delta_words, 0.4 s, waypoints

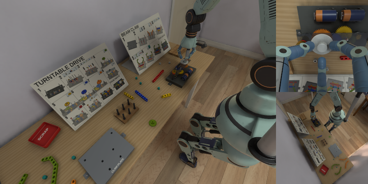R 276 521 719, 0 100 0, -94 0 -33, 33, tips 0 -25 146, 21 12 147, -21 12 147. Base. Camera 1355, -5 76 65, 100 6 0

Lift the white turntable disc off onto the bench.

R down 11 tipaway 0 open 1t500500500i500500500m500500500 B500500500
